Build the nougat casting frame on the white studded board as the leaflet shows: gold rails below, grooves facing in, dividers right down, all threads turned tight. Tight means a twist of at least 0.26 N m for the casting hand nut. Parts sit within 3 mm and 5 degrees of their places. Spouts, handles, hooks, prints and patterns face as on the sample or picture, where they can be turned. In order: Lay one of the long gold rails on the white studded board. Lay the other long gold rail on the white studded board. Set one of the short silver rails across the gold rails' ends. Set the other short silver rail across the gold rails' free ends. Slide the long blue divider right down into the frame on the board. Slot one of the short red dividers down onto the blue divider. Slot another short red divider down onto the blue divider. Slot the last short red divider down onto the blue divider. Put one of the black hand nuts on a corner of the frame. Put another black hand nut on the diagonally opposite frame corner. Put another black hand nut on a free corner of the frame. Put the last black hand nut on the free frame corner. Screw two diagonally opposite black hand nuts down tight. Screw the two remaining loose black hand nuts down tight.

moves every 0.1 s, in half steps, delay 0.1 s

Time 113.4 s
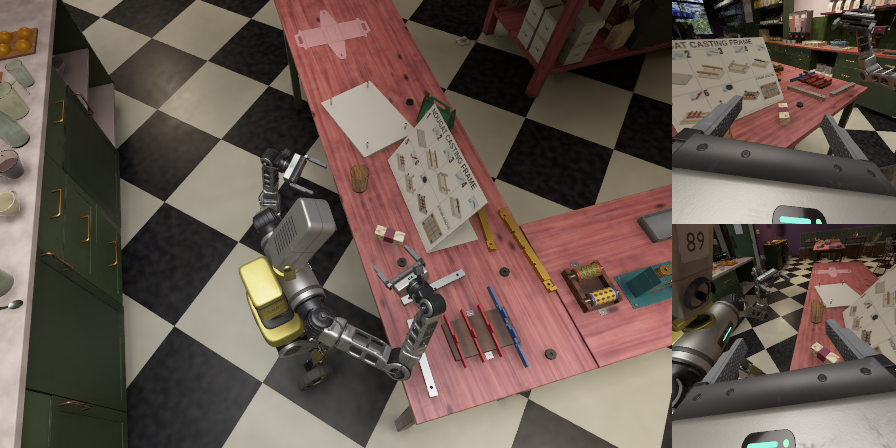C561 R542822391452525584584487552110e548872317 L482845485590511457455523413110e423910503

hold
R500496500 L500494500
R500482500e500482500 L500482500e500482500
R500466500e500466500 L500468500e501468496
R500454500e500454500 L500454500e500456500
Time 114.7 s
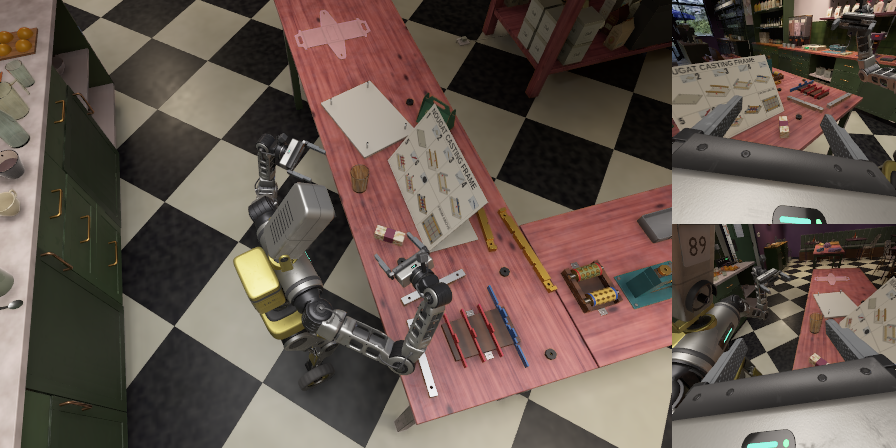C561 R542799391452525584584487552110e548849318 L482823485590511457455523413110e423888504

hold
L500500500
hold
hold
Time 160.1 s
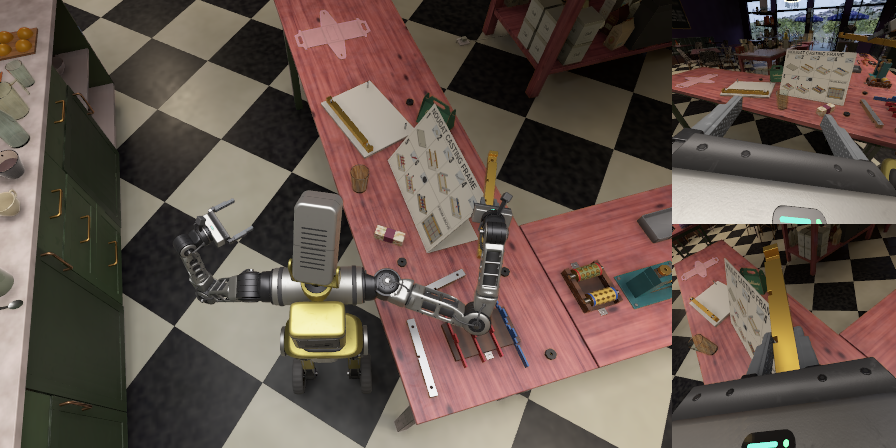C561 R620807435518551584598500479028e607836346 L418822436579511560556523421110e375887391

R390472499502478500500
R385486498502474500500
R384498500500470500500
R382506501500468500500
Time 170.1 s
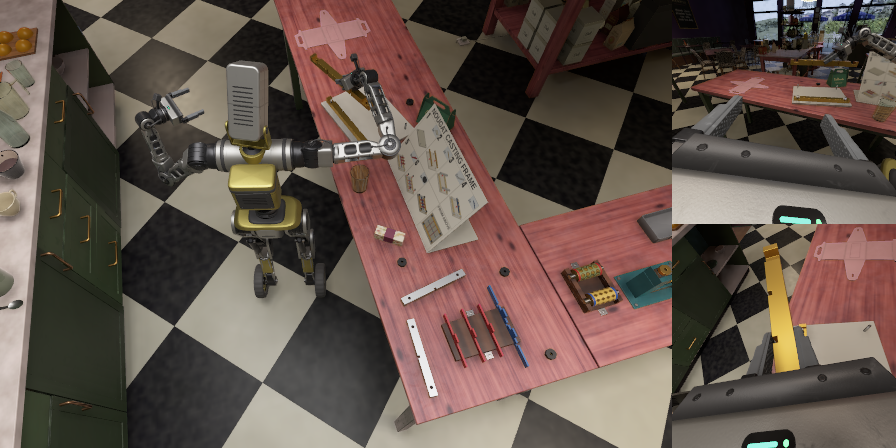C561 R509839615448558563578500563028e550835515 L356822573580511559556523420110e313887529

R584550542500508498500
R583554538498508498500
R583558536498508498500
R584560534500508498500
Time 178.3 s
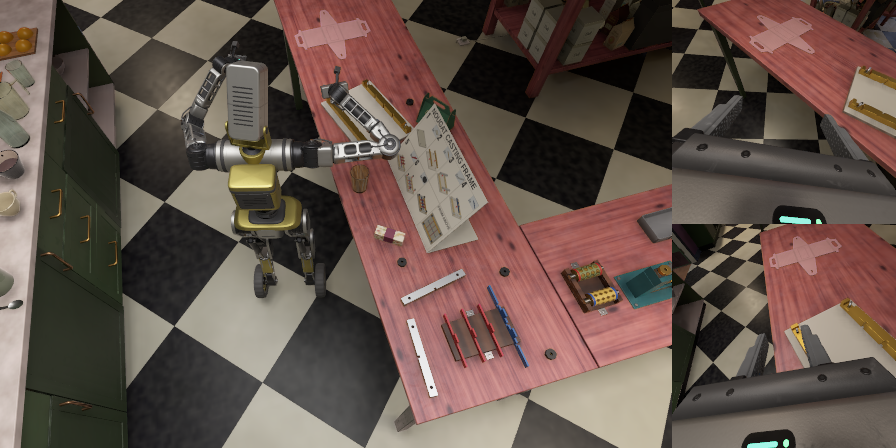C561 R490841609483553583598499521046e549837519 L408847656546558567579506439110e344858579

R485492495 L531516543489490496500
R494498499 L520510527493494497500
L509504514
hold
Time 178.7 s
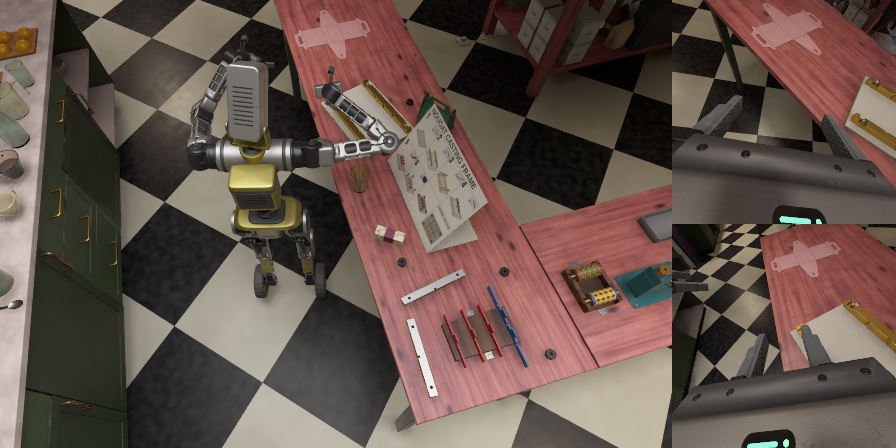C561 R487840608484553583598500519046e549838521 L414850664544562565583501444110e351856582

R500500500 L500500500
Re504492497
hold
hold
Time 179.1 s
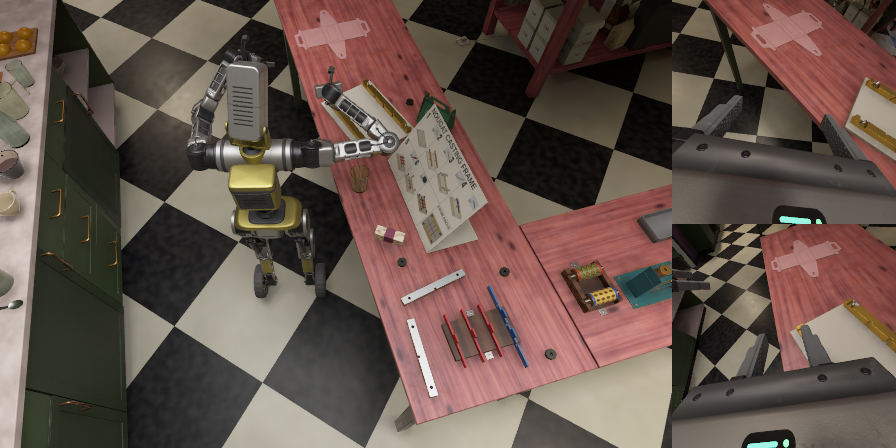C561 R487840608484553583598500519046e549837521 L414850665544561565583501444110e351856582

hold
hold
B499500496
B496500488
B493500479
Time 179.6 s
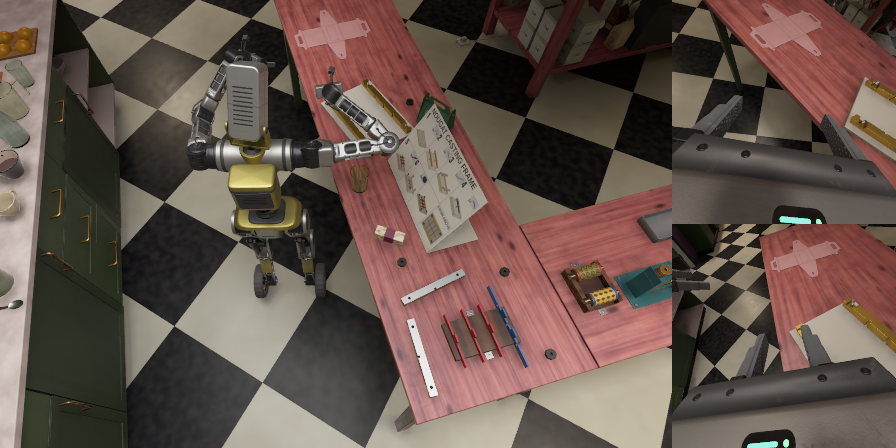C561 R489840607485553583598500518046e549837518 L416850664545561565582500443110e352856582

L503498497 B490500470
R501500498 B487501462
B485501454
L502498499 B483501448
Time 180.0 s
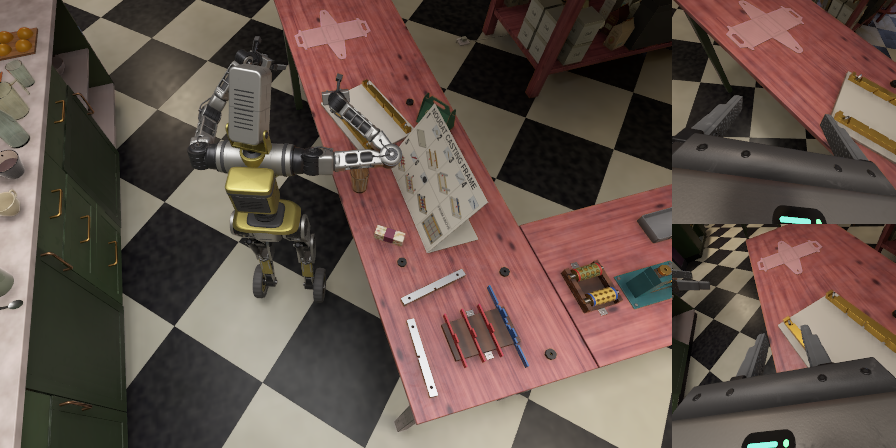C561 R500840593494553585600500507046e550837498 L434850658552562559575500434110e362856584

R502500499 B481501441
R502500499 L502500499 B479501435
R501498497 B477501430
B475502425
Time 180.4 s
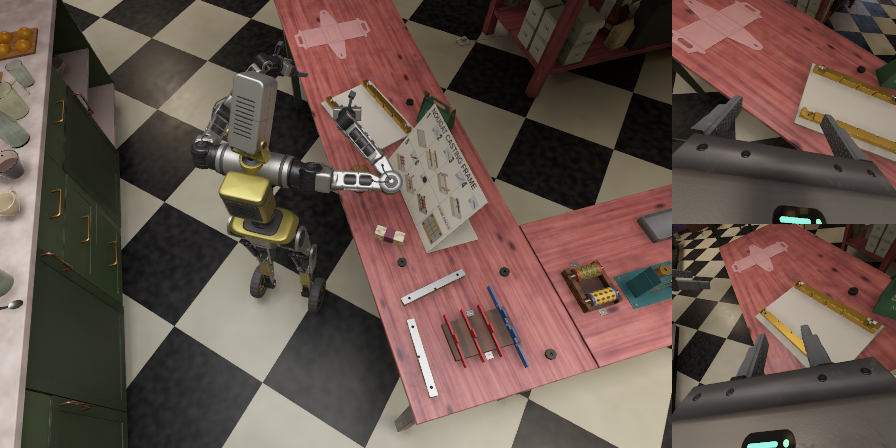C561 R516840567510553584599500488046e547837464 L464850644562562549561501421110e378855584

L501500497 B474502422
B474502419
R500500500 B474502418
B473502417
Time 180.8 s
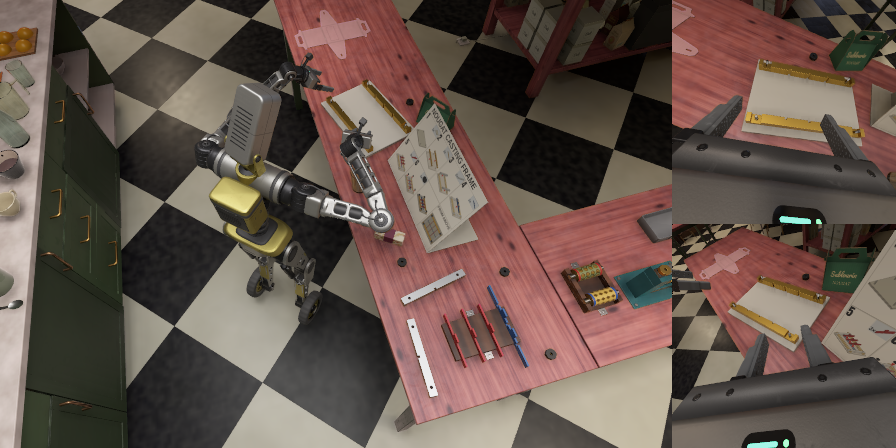C561 R529840530530553579594500465046e534837423 L496850617572562532541501409110e399855580

B473502418
B474502419
B474502421
B475502424
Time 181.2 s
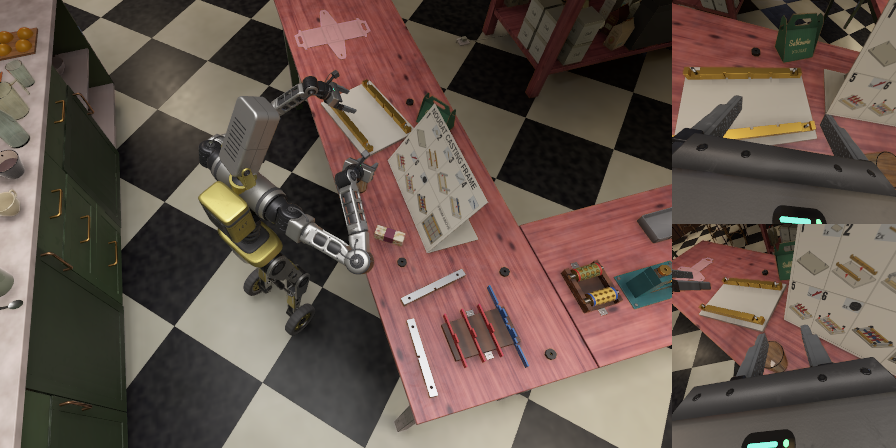C561 R532840492548553570582500443046e511837386 L521850584578562514517501401110e418855572

B476502428
B478501432
B480501438
L501500503 B483501445
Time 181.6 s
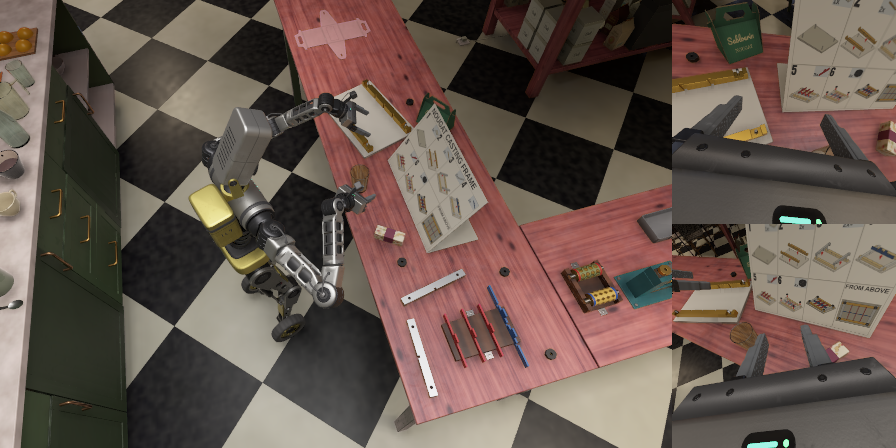C561 R527840459562553558569500427046e485837360 L536850551579562498497501400110e432855561

B485501452
L499500504 B487500459
R501500502 B489500467
B492500475
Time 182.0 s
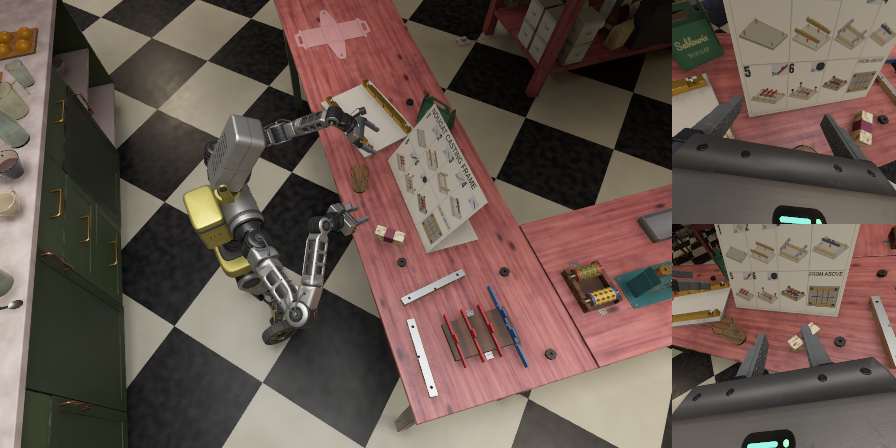C561 R521840440569553550559500419046e467837347 L541850531578561488484501401110e440855553

B495500484
R501500504 L499502504 B497500493
B500500495
L500500502 B504500490
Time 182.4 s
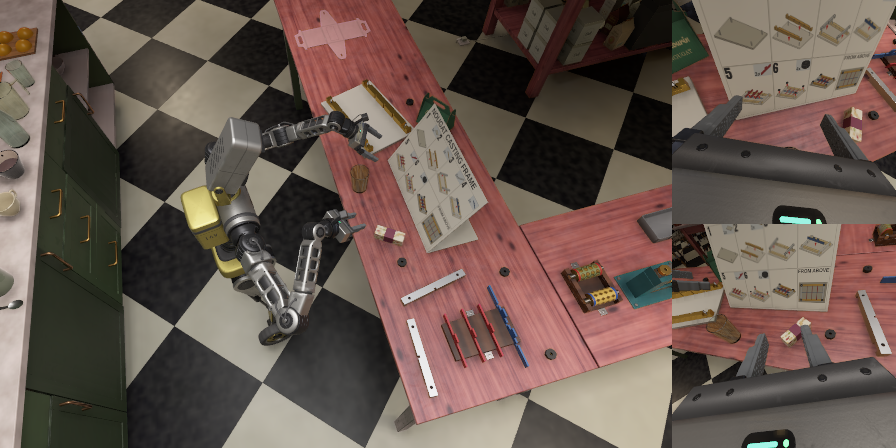C561 R519840436570553548556500417046e462837345 L542850526577561485481501402110e441856551

B507500481
R500502498 B510500472
B513500464
R500500498 L500500498 B516499456
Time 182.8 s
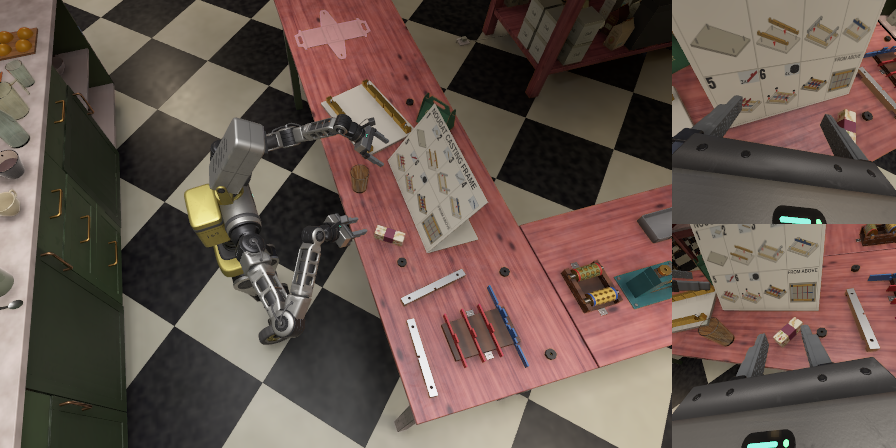C561 R520840427574553542550500413046e457837341 L551850515576561479473501404110e452856548

L502500498 B519499448
L502500496 B521499441
R500502498 B523499436
B525498431
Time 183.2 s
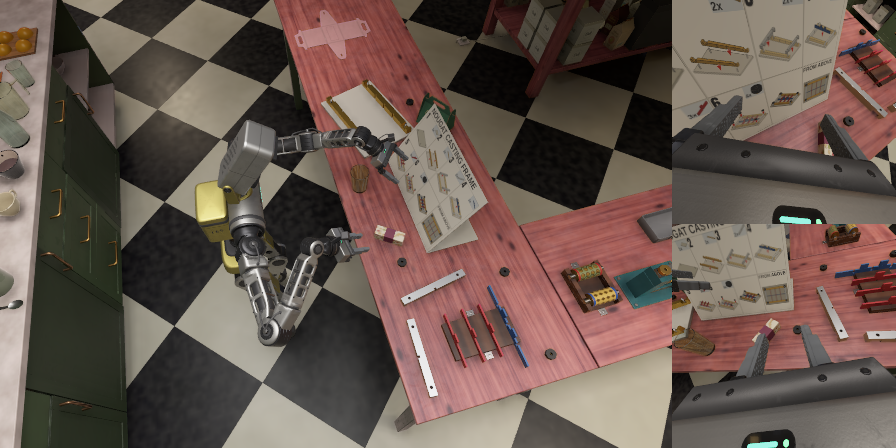C561 R522840408580553529534500406046e445837334 L567850489571561466457500410110e476855539

B526498426
B527498422
L500500498 B529498420
B530498418
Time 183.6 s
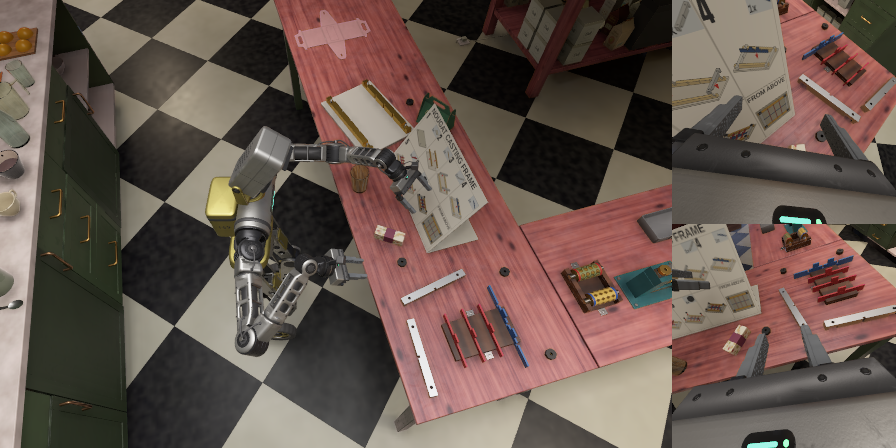C561 R519840382584553510512500401046e427837328 L582850451562561451437501422110e504855520

B530498417
R499500498 B529498417
B529497418
B528497420
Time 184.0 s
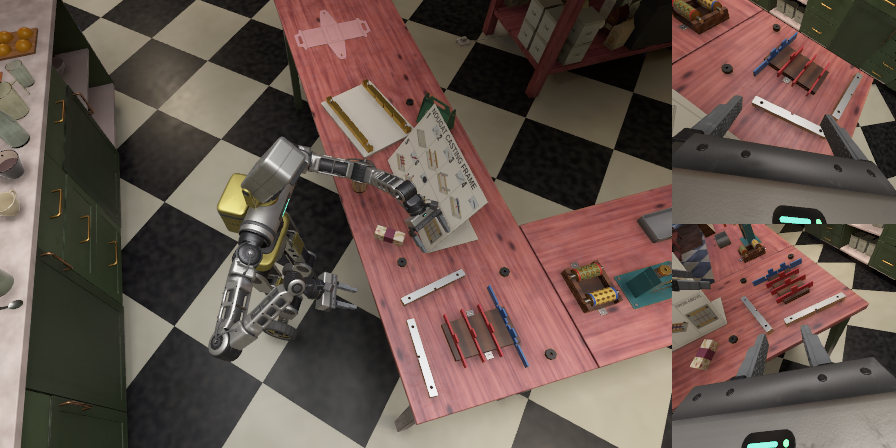C561 R510840356584553488487500401046e406837326 L587850407548562437420501440110e529855493

B527498423
B526499427
B525499432
B523499437
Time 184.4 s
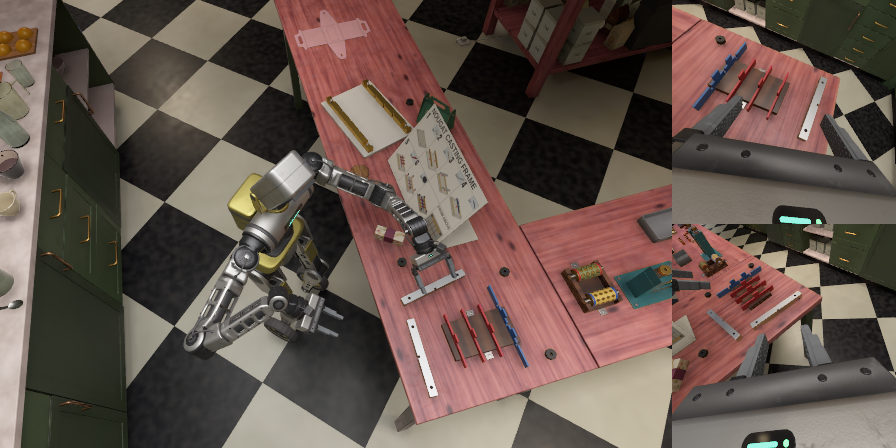C561 R496840335580553470465500406046e388837329 L583850368533562428409501459110e545855465

R500500500 B520499443
B518499450
R500498503 L500498503 B515499458
B512499466
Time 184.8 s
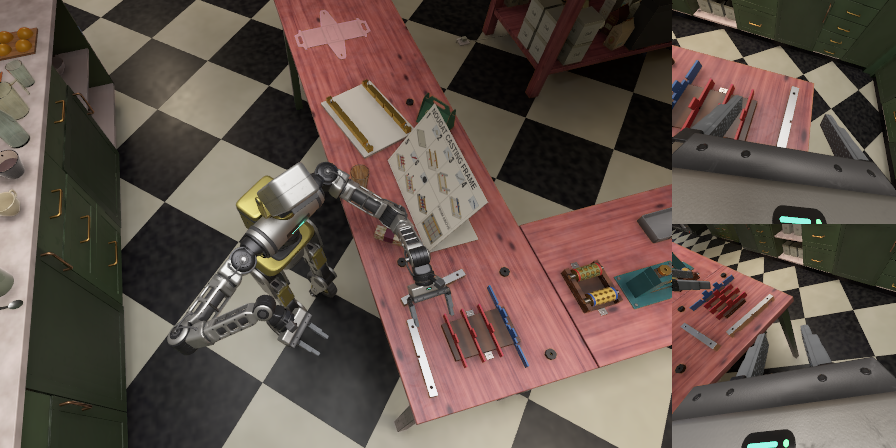C561 R484840323574553458451500413046e377837333 L575850342521562424404501474110e552855443

R502500501 L500500503 B509500474
B507500482
R502500501 L502500504 B504500491
R503500499 L503500502
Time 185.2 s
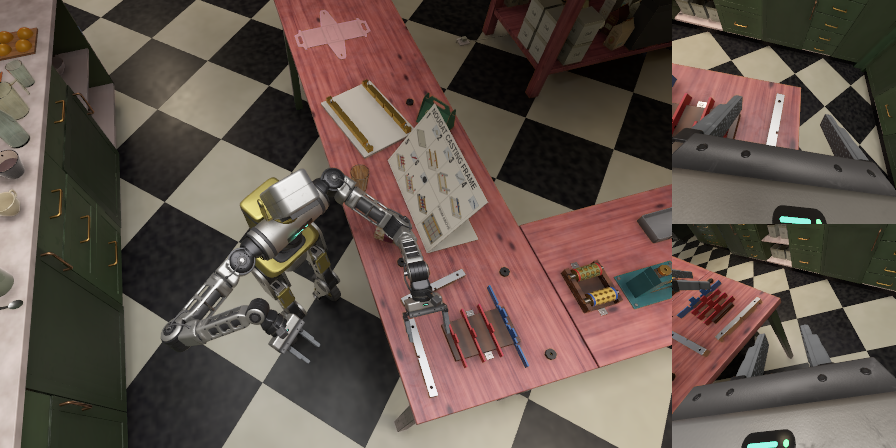C561 R479840319571553454446500416046e373837335 L571850332517562423402501479110e554855435

hold
hold
hold
L500504500500500500494
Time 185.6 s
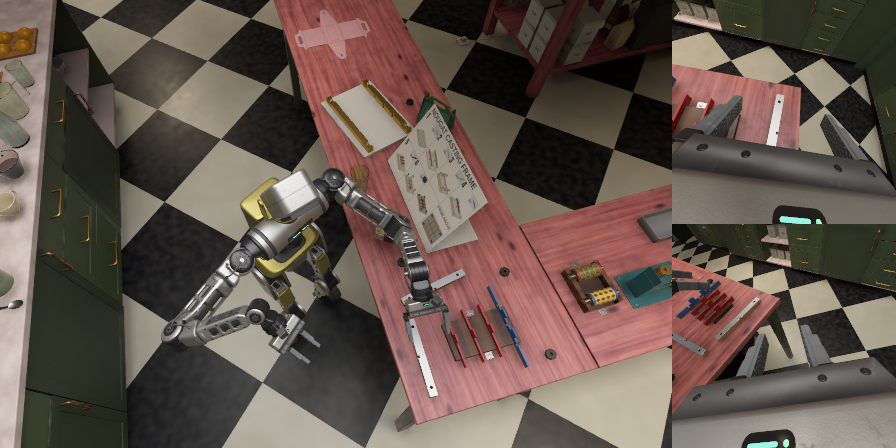C561 R479840319571553454446500416046e373837335 L571850333517561423402501479110e555856436

L500518500
L499536497500500500484
L499562497
L499584497500500500483
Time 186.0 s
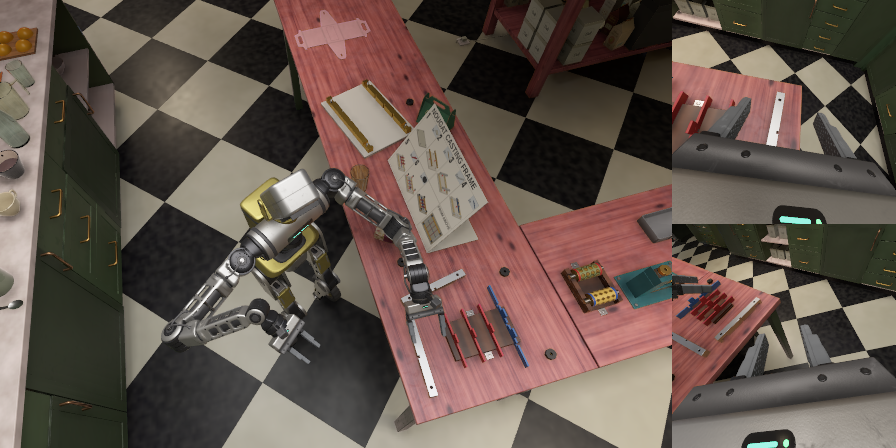C561 R479840319571553454446500416046e373837335 L571858332517561423402500479088e554860437

L501602496
L499606494500502500486
L498602496
L499588497500500500495
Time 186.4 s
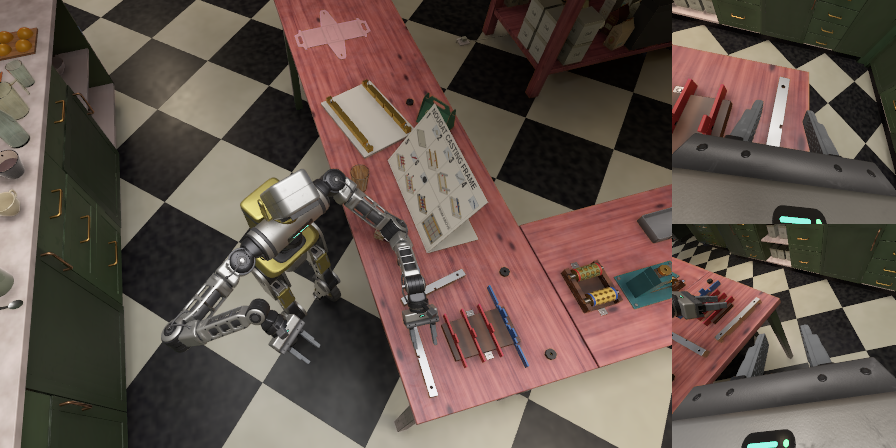C561 R479840319571553454446500416046e373837335 L571880331516562423402501480057e551870441

L499562497
L498536499
L498518499
hold
